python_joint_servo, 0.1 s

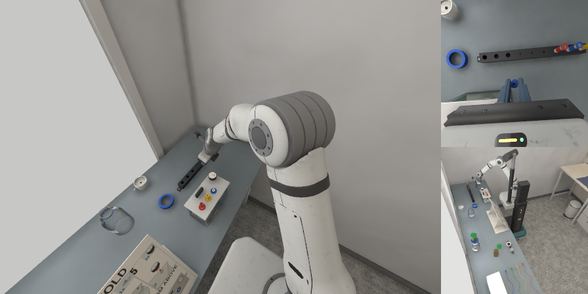R joints -57 32 105 22 28 -51, 346 513 158, 1 33 -94, 100 1 1, 15. Torso joints 523. Base. Head 33 46. Camera -8 193 755, 59 37 -72, 54 -84 0
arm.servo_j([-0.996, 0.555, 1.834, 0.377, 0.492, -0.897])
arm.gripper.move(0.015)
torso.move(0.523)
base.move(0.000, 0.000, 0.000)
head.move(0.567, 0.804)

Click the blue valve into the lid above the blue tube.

arm.servo_j([-1.005, 0.427, 1.970, 0.375, 0.490, -0.889])
arm.gripper.move(0.000)
